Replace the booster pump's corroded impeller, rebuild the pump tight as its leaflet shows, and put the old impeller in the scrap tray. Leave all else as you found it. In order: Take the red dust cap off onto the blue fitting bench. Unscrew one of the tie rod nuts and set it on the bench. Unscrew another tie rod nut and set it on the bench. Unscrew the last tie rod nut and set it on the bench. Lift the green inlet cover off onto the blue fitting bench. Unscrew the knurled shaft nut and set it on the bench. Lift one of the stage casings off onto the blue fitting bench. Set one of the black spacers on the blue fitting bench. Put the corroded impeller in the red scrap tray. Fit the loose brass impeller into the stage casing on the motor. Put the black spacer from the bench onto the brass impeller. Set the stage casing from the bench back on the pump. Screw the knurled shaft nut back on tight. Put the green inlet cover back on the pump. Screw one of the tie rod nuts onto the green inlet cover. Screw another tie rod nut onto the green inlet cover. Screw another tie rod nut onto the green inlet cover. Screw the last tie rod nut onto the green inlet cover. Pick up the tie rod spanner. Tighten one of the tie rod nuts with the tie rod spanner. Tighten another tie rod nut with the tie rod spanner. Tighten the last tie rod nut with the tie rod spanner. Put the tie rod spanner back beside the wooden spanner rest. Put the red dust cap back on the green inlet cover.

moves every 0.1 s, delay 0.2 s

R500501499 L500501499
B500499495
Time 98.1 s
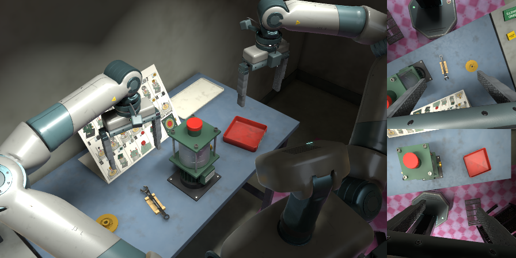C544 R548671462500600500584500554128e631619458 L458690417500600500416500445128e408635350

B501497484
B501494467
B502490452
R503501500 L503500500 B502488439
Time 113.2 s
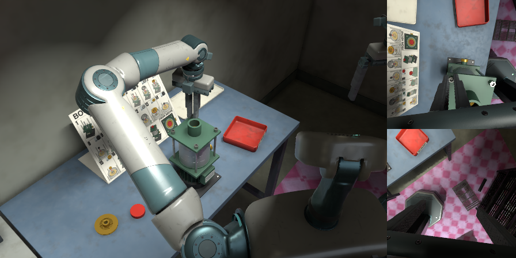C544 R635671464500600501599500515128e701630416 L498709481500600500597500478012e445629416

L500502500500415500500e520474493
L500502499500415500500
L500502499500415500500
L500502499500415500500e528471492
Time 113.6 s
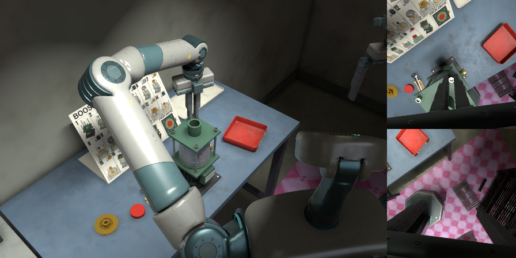C544 R635671464500600501599500515128e701630416 L498709481500600500572500569012e450621414

L500502499500415500500
L500502499500418500500
L500502499500433500500e522482496
L500502499500452500500e510492499
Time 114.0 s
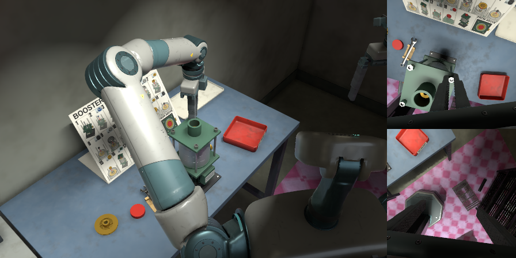C544 R635671464500600501599500515128e701630416 L498709481500600500503500600012e458613411

L500502499500472500500
hold
hold
hold
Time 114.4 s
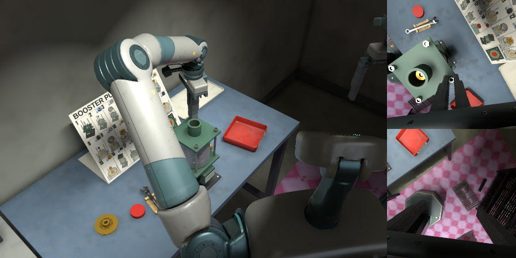C544 R635671464500600501599500515128e701630416 L498709481500600500454500589012e461610411

hold
hold
L500502499500501500510
L500502499500501500509
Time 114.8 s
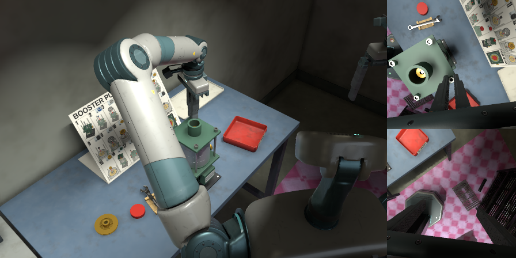C544 R635671464500600501599500515128e701630416 L498709481500600500451500587012e461610411

hold
hold
L500500499501504500500e494505501
L500501499500525500500e473525507
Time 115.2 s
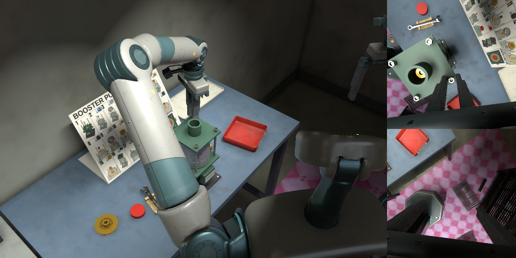C544 R635671464500600501599500515128e701630416 L498709481500600500452500587022e461611411

L500501499500549500500e462537510
L499501499500570500500
L498500500501580500500
L499500499501584500500
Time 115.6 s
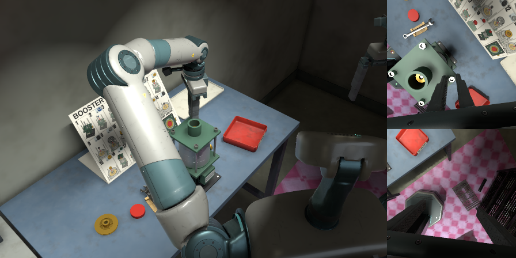C544 R635671464500600501599500515128e701630416 L498709481500600500497500600021e452618413

L500500499501585501500
L499500499500586501500e484526508
L499501499500586501500
L499501499500587500500
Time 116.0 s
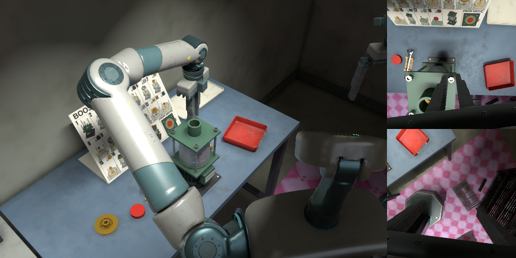C544 R635671464500600501599500515128e701630416 L498709481500600501568500573021e445628415

L500501499500586500500e489523507
L500501499500586500500
L500500499500586500500
L500501499500585500500e492520506
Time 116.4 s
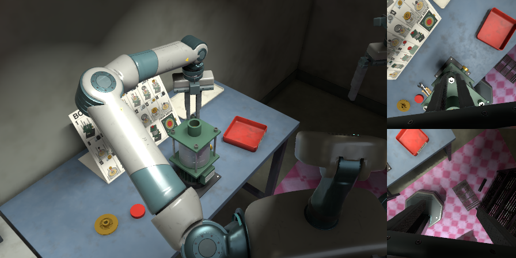C544 R635671464500600501599500515128e701630416 L498709481500600500598500482021e441635418

L499500499500584500500
L499501499500583500500
L500501499500583501500e495517506
L500501499500580501500e497512504
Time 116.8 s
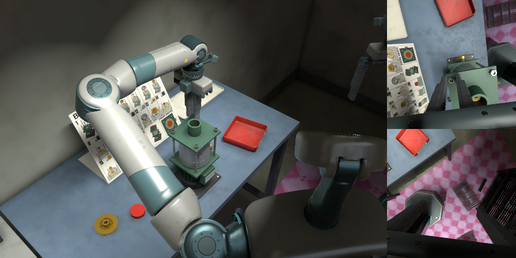C544 R635671464500600501599500515128e701630416 L498709481500600500549500413021e439641419

L500501499500577501500e498508503
L500500499500576500500
L500501499500577500500e498511504
L500501499500579500500
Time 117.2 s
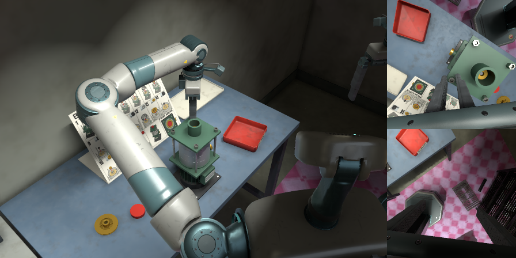C544 R635671464500600501599500515128e701630416 L498709481500600500480500402021e438644421

L499501499500581500500
L500500499500580501500e498514505
L500500499500574501500
L500500499500562501479
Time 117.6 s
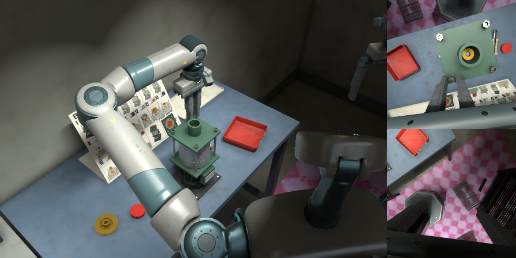C544 R635671464500600501599500515128e701630416 L498709481500600500414500448021e437649422

L500501499500542500500
hold
L500501499
L500501499500496500500
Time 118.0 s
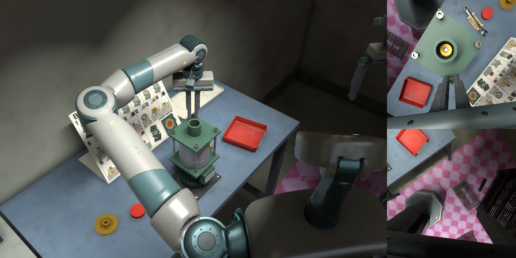C544 R635671464500600501599500515128e701630416 L498709481500600500400500501012e437652423

L500501499500472500500e501493498
L500501499500449500500
L500501499500431500500
L500501499500423500500e503485495
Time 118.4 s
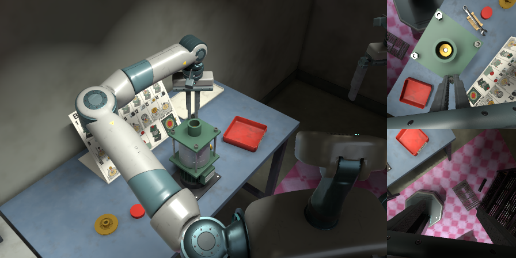C544 R635671464500600501599500515128e701630416 L498709481500600500404500472012e437651422

L500501499500419499500
L500501499500418499500
L500501499500418499500e504482494
L500501499500418499500
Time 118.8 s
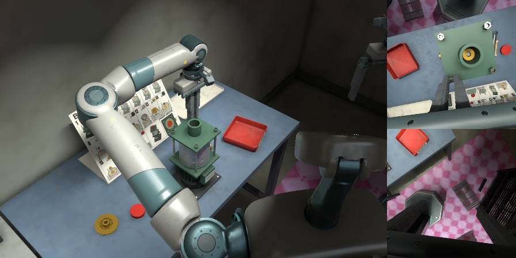C544 R635671464500600501599500515128e701630416 L497709481500600500456500410012e438646421

L501501499500418500500
L501501499500417500500
L501501499500417500500e507481494
L501501499501415500500
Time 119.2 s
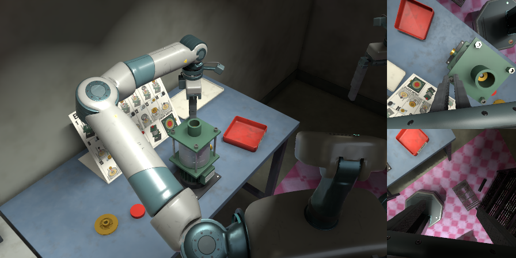C544 R635671464500600501599500515128e701630416 L497709481500600500538500408012e439641420

L500501500501415500500
L500501500501414500500e509478493
L500501500501414500500
L500501500501413500500
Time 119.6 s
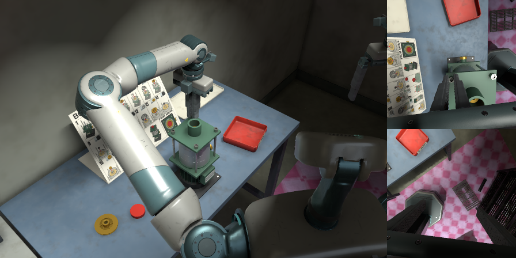C544 R635671464500600501599500515128e701630416 L498709481500600500596500471012e441635418

L500501500501413500500e513475493
L500501500500413500500
L500501500500414500500
L500501500500414500500e519473492
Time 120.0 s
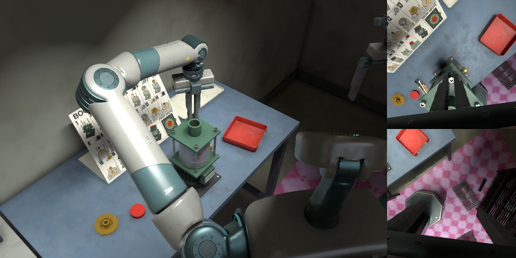C544 R635671464500600501599500515128e701630416 L498709481500600500582500557012e445628416

L500501500501414500500
L500501500501414500500
L500501500501419500500e514483495
L500501499500428500500e503496499
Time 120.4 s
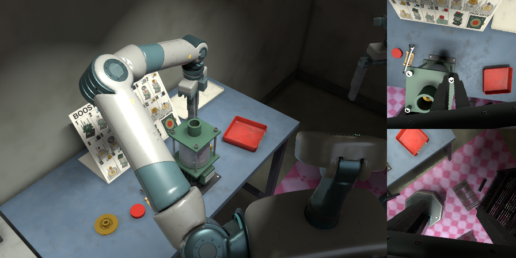C544 R635671464500600501599500515128e701630416 L498709481500600500518500598012e451620414

L500501499500447500500
L500501499500468500500
hold
hold
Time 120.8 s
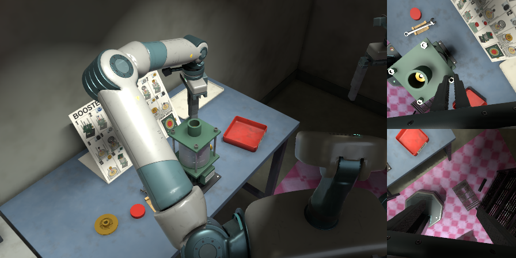C544 R635671464500600501599500515128e701630416 L498709481500600500456500590012e452619413

hold
hold
L500501499500500500510
L500501499500500500509
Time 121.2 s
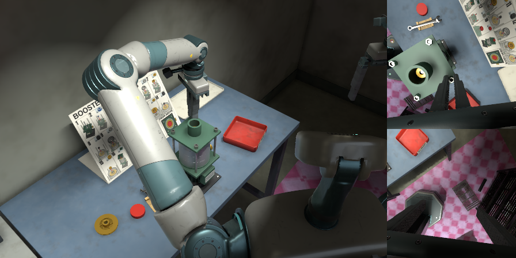C544 R635671464500600501599500515128e701630416 L498709481500600500452500588013e452619413

hold
L499500499501518500500
L499500499501542500500
L499500499500565500500
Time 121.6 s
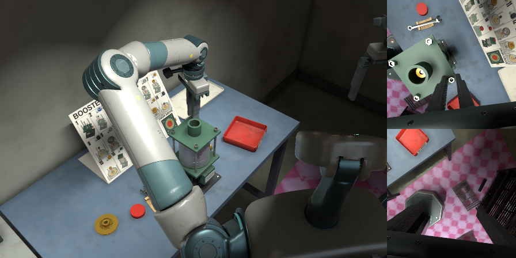C544 R635671464500600501599500515128e701630416 L498709481500600500458500591021e452619413

L500501499500578500500
L500501499500583500500
L500501499500585500500
L499500499500586500500e486525507
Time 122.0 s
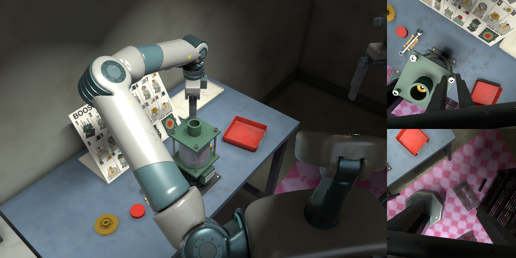C544 R635671464500600501599500515128e701630416 L498709481500600500523500597021e446626415

L499500499500586501500
L499501499500586501500
L500501499500587500500
L500501499500586500500e491521506
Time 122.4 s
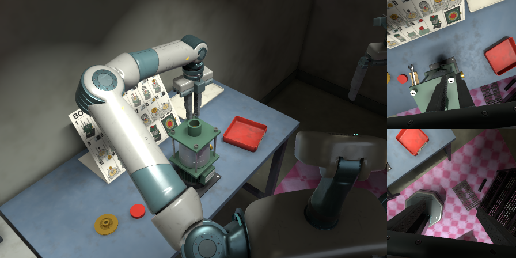C544 R635671464500600501599500515128e701630416 L498709481500600500594500533021e442634417

L500501499500585500500
L499501499500583500500
L500500499500583500500e494517505
L500501499500582500500
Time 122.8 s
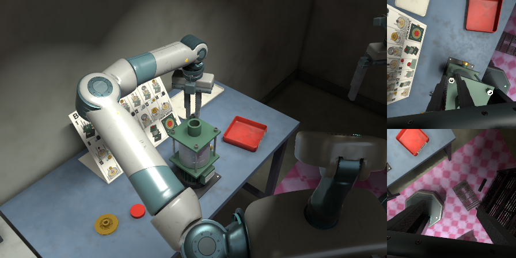C544 R635671464500600501599500515128e701630416 L498709481500600500590500457021e439640419

L500500499500582500500
L500501499500582500500e496516505
L500501499500582500500
L500501499500582501500
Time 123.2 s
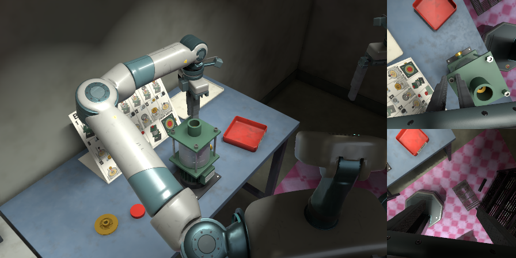C544 R635671464500600501599500515128e701630416 L498709481500600500527500404021e438645421

L500500499500583501500e498515505
L500500499500583501500
L499501499500583500500
L499501499500581500500e498513504
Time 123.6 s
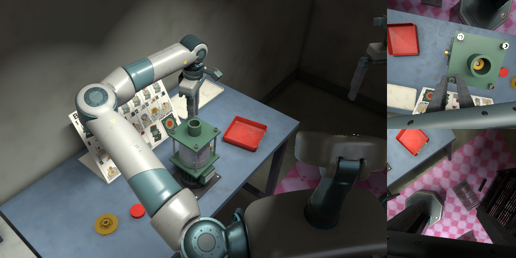C544 R635671464500600501599500515128e701630416 L498709481500600500445500416021e437650422

L500501499500574500500
L500500499500563500479
L500500499500543501500
hold
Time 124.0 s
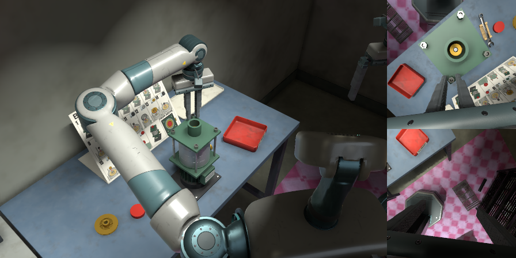C544 R635671464500600501599500515128e701630416 L498709481500600500402500480016e436654423

L500501499500511500500
L500501499500499500500e501493498
L500501499500475500500e502481494
L500501499500451500500
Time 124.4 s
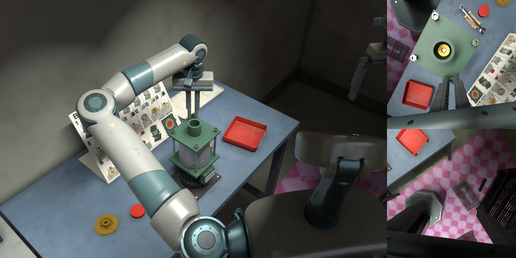C544 R635671464500600501599500515128e701630416 L498709481500600500400500501012e436655424

L500501499500432500500e503478493
L500501499500423500500
L500500499500420500500
L500500499500419499500e504483495
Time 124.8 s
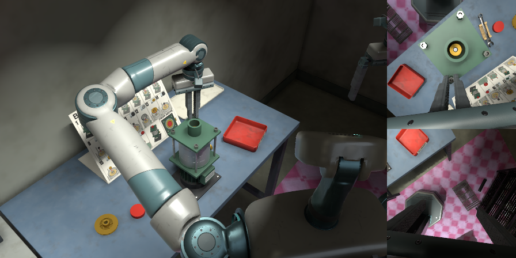C544 R635671464500600501599500515128e701630416 L497709481500600500421500438012e437648422

L500500499501420499500e503488496
L500500499501423499500
L501501499501424499500
L501501499501423499500
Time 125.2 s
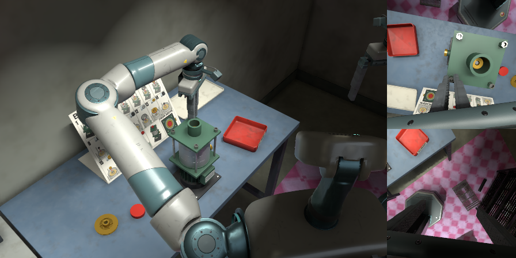C544 R635671464500600501599500515128e701630416 L497709481500600500492500400012e438644420

L501501499500421499500e505484495
L501501499500419499500
L501501500500418499500
L501501500500416500500
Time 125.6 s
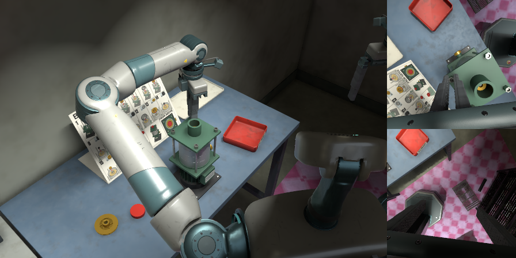C544 R635671464500600501599500515128e701630416 L497709481500600500559500419012e439640419

L500501500500415500500e509479494
L500501500500414500500
L500501500501414500500
L500501500501413500500e513475493
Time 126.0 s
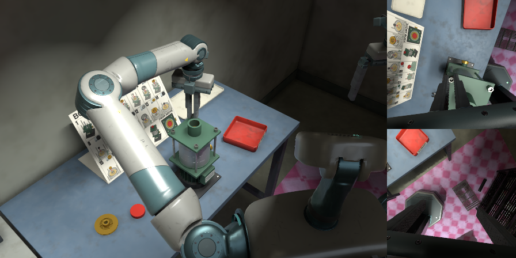C544 R635671464500600501599500515128e701630416 L498709481500600500600500504012e442634417

L500501500501413500500
L500501500500413500500
L500501500500414500500e518473492
L500501500500414500500
